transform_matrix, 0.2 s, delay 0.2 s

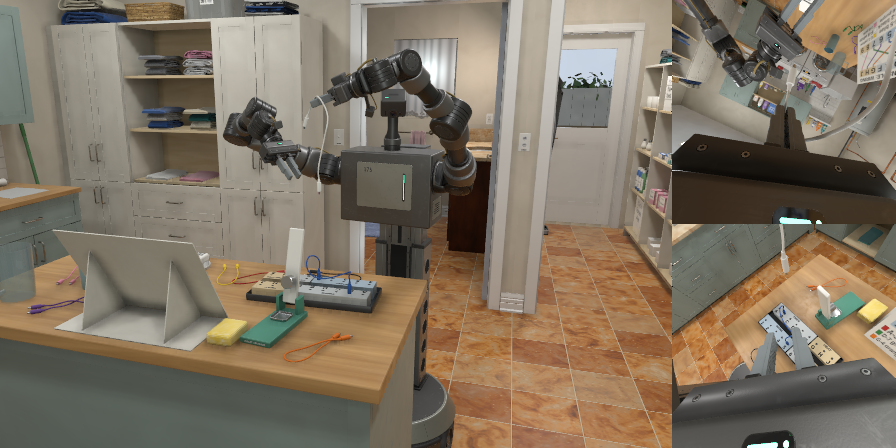R 552 -138 366, 27 69 -67, 93 -37 0, 22. L 585 -40 583, -2 -94 -34, 97 7 -24, 3. Base. Camera 1962 681 631, -87 -42 -25, -43 90 0
right matrix: 0.251 0.929 0.273 0.552 0.621 -0.371 0.690 -0.138 0.742 -0.004 -0.670 0.366; gripper: 0.022
left matrix: -0.251 0.968 -0.018 0.585 0.337 0.070 -0.939 -0.040 -0.908 -0.242 -0.343 0.583; gripper: 0.003
base: 0.000 0.000 0.000

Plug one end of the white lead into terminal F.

right matrix: 0.252 0.929 0.273 0.552 0.621 -0.371 0.690 -0.138 0.742 -0.004 -0.670 0.360; gripper: 0.054
left matrix: -0.252 0.968 -0.019 0.577 0.363 0.077 -0.929 -0.044 -0.897 -0.240 -0.371 0.571; gripper: 0.004
base: 0.000 0.000 -0.001
